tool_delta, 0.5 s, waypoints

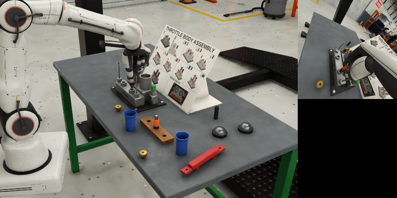R -77 638 1373, 0 100 5, 8 -5 100, 12, tips 21 49 177, 34 82 178, 8 83 178, -15 61 79, -31 60 72. Base. Camera 764, 0 48 88, 100 0 0

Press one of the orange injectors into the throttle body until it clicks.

R500500512501499500488t501513496i499494498m500494497r500500500l501499501 B500500500
